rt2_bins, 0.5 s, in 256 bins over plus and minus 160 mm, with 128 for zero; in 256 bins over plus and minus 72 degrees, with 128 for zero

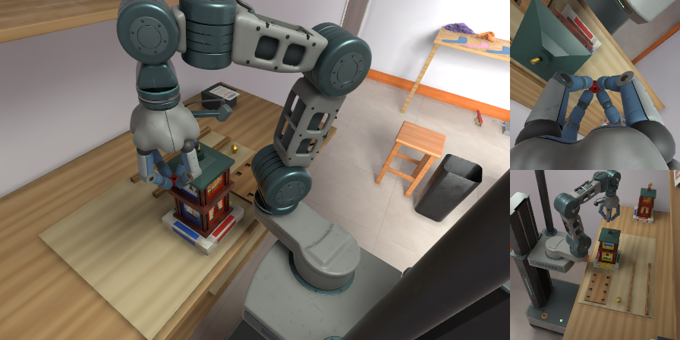R 353 164 281, 0 1 -100, -6 100 1, 16, tips 0 -18 157, 18 0 157, 0 17 157, -18 0 157. Base. Camera 31 381 655, 39 -61 -68, -80 -60 8

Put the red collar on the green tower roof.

0 147 68 152 128 128 128 254 128 128 128 128 128 128 128 128 128 128 128 128 128 128 128
